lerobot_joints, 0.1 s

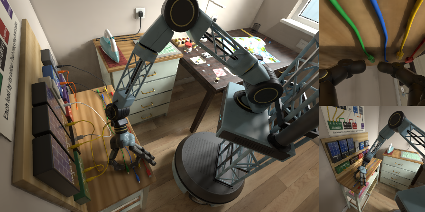R joints -13 56 23 102 -140 -42 -37, 505 485 758, -45 55 -71, -83 -55 10, 20, tips 0 -23 158, 30 125 156, 0 21 160, -30 125 157. Torso joints 448. Base. Camera 335 702 1519, 18 -64 -75, -92 -37 10
{"j1.pos": -13.2, "j2.pos": 55.9, "j3.pos": 22.8, "j4.pos": 101.8, "j5.pos": -140.4, "j6.pos": -41.9, "j7.pos": -37.1, "grip.pos": 13, "thumb_x.pos": 0.0, "thumb_y.pos": -23.0, "thumb_z.pos": 157.9, "index_x.pos": 30.3, "index_y.pos": 125.3, "index_z.pos": 156.3, "middle_x.pos": 0.0, "middle_y.pos": 20.6, "middle_z.pos": 160.1, "ring_x.pos": -30.3, "ring_y.pos": 124.6, "ring_z.pos": 157.0, "t1.pos": 447.5, "forward.pos": 0.0, "left.pos": 0.0, "turn_left.pos": 0.0}

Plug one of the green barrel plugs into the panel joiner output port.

{"j1.pos": -13.2, "j2.pos": 56.7, "j3.pos": 22.8, "j4.pos": 101.6, "j5.pos": -140.2, "j6.pos": -41.2, "j7.pos": -37.7, "grip.pos": 13, "thumb_x.pos": 0.0, "thumb_y.pos": -22.8, "thumb_z.pos": 158.0, "index_x.pos": 30.3, "index_y.pos": 125.9, "index_z.pos": 156.8, "middle_x.pos": 0.0, "middle_y.pos": 21.2, "middle_z.pos": 159.6, "ring_x.pos": -30.3, "ring_y.pos": 124.5, "ring_z.pos": 156.6, "t1.pos": 447.5, "forward.pos": 0.1, "left.pos": 0.0, "turn_left.pos": 0.0}
